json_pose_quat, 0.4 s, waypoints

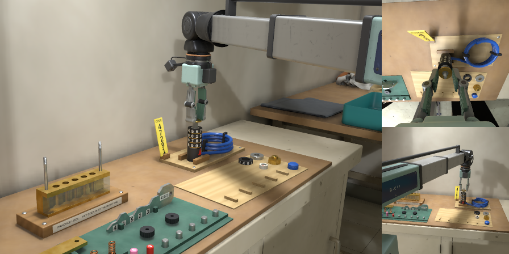R 829 -328 132, 0 1 -100, 1 -100 -1, 31. Base. Camera 159 579 412, 58 -77 -27, -79 -61 4
{"arm": {"position": [0.829, -0.328, 0.132], "rotation": [0.004, -1.000, -0.003, 0.002], "gripper": 0.031}, "base": [0.000, 0.000, 0.000]}

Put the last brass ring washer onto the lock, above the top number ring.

{"arm": {"position": [0.829, -0.328, 0.117], "rotation": [0.000, -1.000, -0.003, 0.001], "gripper": 0.023}}
